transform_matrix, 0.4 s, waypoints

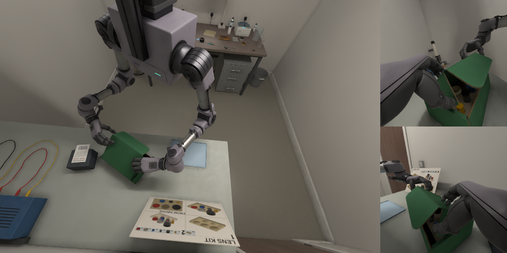R 366 -108 161, -20 68 -70, 75 57 34, 59, tips 14 10 125, 24 85 126, 5 82 125, -14 79 122, -35 78 109. L 380 114 138, 10 -67 -74, -64 53 -56, 65, tips 16 -6 124, 24 -88 125, 5 -86 125, -14 -86 122, -36 -86 109. Base. Camera 468 428 938, -47 -22 -86, -52 85 7
right matrix: -0.633 0.748 -0.198 0.366 0.458 0.568 0.683 -0.108 0.624 0.342 -0.703 0.161; gripper: 0.059; thumb: 0.014 0.010 0.125; index: 0.024 0.085 0.126; middle: 0.005 0.082 0.125; ring: -0.014 0.079 0.122; little: -0.035 0.078 0.109
left matrix: -0.763 -0.639 0.101 0.380 -0.528 0.525 -0.667 0.114 0.373 -0.562 -0.738 0.138; gripper: 0.065; thumb: 0.016 -0.006 0.124; index: 0.024 -0.088 0.125; middle: 0.005 -0.086 0.125; ring: -0.014 -0.086 0.122; little: -0.036 -0.086 0.109
base: 0.000 0.000 0.000

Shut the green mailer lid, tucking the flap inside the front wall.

right matrix: -0.415 0.826 -0.383 0.357 0.444 0.551 0.707 -0.103 0.794 0.123 -0.595 0.178; gripper: 0.090; thumb: 0.015 -0.007 0.125; index: 0.026 0.100 0.126; middle: 0.005 0.100 0.125; ring: -0.016 0.100 0.121; little: -0.039 0.096 0.106
left matrix: -0.763 -0.638 0.102 0.380 -0.528 0.525 -0.667 0.114 0.372 -0.563 -0.738 0.138; gripper: 0.064; thumb: 0.015 -0.007 0.124; index: 0.024 -0.086 0.125
